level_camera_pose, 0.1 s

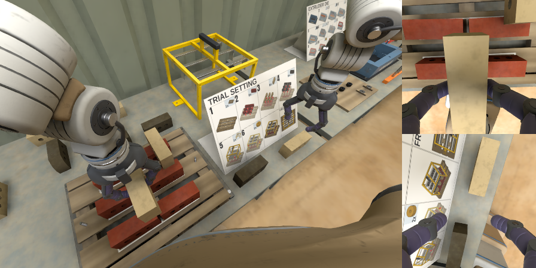R 310 414 356, 7 100 6, 71 -1 -71, 53, tips 0 -35 145, 0 34 146. L -140 376 135, 0 100 0, 84 0 55, 33, tips 0 24 145, 0 -26 146. Base. Camera 612, 0 80 60, 100 0 0
R578603339507600506571499429053t500500500i500500500 L465594284500600500584500555033t500500500i500500500 B500500500

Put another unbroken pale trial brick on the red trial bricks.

R588616342503600503562500421053t500499500 L465594284499600500584500555018t500470486i500545476
